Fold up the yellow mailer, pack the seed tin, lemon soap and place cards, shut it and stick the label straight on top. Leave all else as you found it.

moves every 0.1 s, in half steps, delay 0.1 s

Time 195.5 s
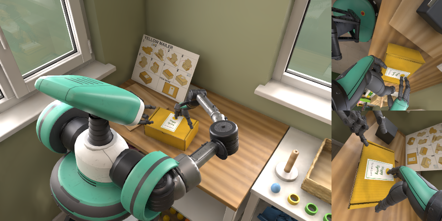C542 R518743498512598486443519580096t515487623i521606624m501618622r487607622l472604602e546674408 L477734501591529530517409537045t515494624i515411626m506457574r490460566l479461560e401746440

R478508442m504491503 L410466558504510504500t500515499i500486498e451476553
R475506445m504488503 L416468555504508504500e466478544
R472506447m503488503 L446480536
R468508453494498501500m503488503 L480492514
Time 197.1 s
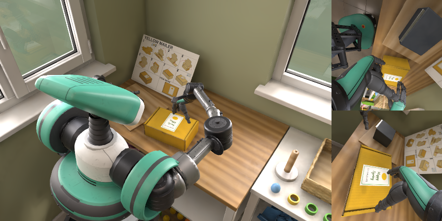C542 R515737503511598484444520580096t515487623i521606624m505611625r487607622l472604602e542673412 L458727513592531525521408533071t515512623i515395624m506457574r490460566l479461560e389741452

R580456423509532505500
R581460420510532506500m500497500
R579460425510532506500
R573464431507530505500e541480397
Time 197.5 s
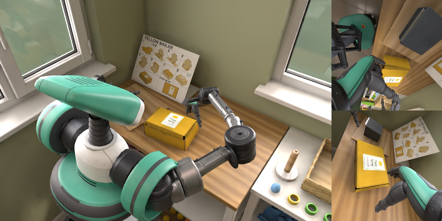C542 R531728489506599489461512591096t515488623i521606624m504607625r487607622l472604602e555666393 L458727513592530525521408533071t515512623i515395624m506457574r490460566l479461560e389741452

R547476455504520504500e522484436
hold
R502500499498502501500
hold
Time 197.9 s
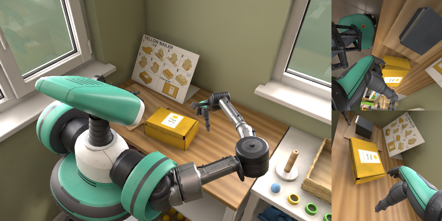C542 R539724481502600492472508596096t515488623i521606624m504606625r487607622l472604602e561663379 L458727513592531525521408533071t515512623i515395624m506457574r490460566l479461560e389741453

hold
hold
R499500498
L500500496
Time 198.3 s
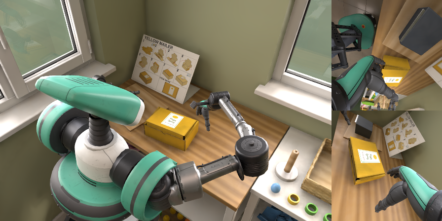C542 R539724481502600492473509596096t515488623i521606624m504606625r487607622l472604602e561663380 L458727513592531525521408533071t515512623i515395624m506457574r490460566l479461560e389741453

hold
hold
hold
R449510501495484498500
R398520501490466494500
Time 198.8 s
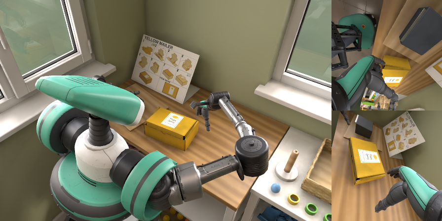C542 R539724481502600492473509596096t515488623i521606624m504606625r487607622l472604602e561663380 L458727513592531525521408533071t515512623i515395624m506457574r490460566l479461560e389741452

R367530501488458493500
R370534504488462495500e469502569
R381548503489470496500e465502569
R398558501494476496500
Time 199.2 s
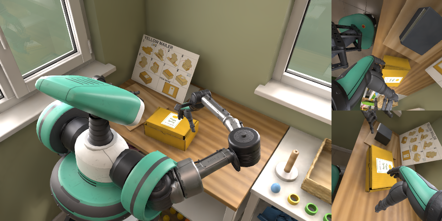C542 R517730481509598485451517585096t515488623i521606624m504606625r487607622l472604602e556664391 L458727513592531525521408533071t515512623i515395624m506457574r490460566l479461560e389741452

R437560500
R475550499500496500500
R499538498
R502530499
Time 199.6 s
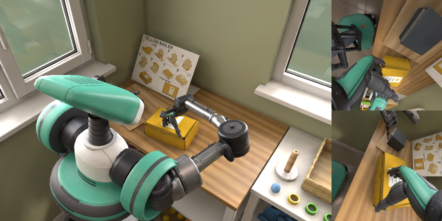C542 R503741482513598483442521579096t515488623i521606624m504606625r487607622l472604602e552667400 L458727513592531525521408533071t515512623i515395624m506457574r490460566l479461560e389741452

R502516499m500500501
hold
R502504499
R502502499m500501501 L500500500
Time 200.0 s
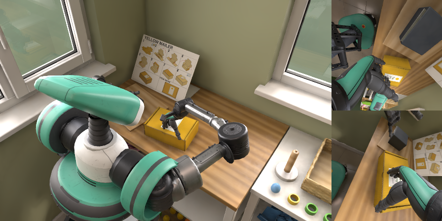C542 R503744481512598485442520579096t515488623i521606624m504606625r487607622l472604602e552669400 L458727512592530525521408533071t515512623i515395624m506457574r490460566l479461560e389741452

R502498499
R502496499
R500492500m499501500
R500488500
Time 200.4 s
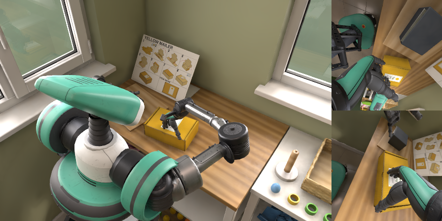C542 R503743481512598484442520579096t515488623i521606624m504606626r487607622l472604602e552668399 L458727512592531525521408533071t515512623i515395624m506457574r490460566l479461560e389741452

R500474500m500500499
R509460500500502500500
R547454499504512503500e516476470
R591454500506524504500
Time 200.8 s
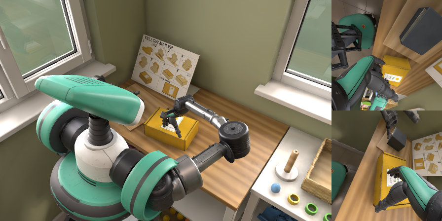C542 R503739481512598484443521579096t515488623i521606624m504606625r487607622l472604602e552667399 L458727513592531525521408533071t515512623i515395624m506457574r490460566l479461560e389741452

R617456498510532506500
R623456497510534506500
R622456498509534505500
R613458498509532505500e517490449
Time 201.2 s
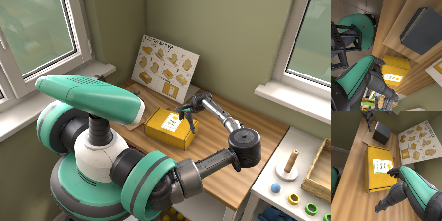C542 R524730481506599488459513590096t515488623i521606624m504607625r487607622l472604602e558664387 L458727512592531525521408533071t515512623i515395624m506457574r490460566l479461560e389741452

R571472499505520502500e509492469
R529488499e503494487
hold
R498502501500500500500
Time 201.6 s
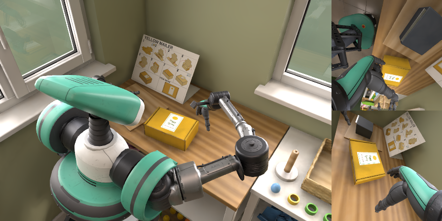C542 R539724481502600491472509596096t515488623i521606624m504607625r487607622l472604602e561663380 L458727512592531525521408533071t515512623i515395624m506457574r490460566l479461560e389741452

R498500501
hold
hold
hold
